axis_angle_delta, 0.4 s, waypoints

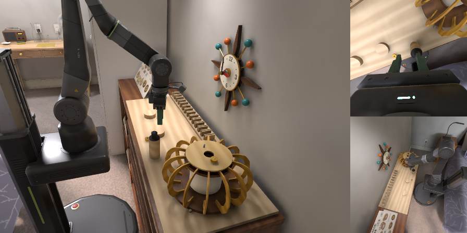R 395 -90 192, 0 -1 -100, -32 -95 0, 40. Base. Camera 196 -855 655, 28 82 -49, 95 -31 4

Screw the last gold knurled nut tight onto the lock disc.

position: -3.6 8.5 -6.7; rotation: 0.01 0.02 1.00 27.6
base: 0.0 0.0 0.0
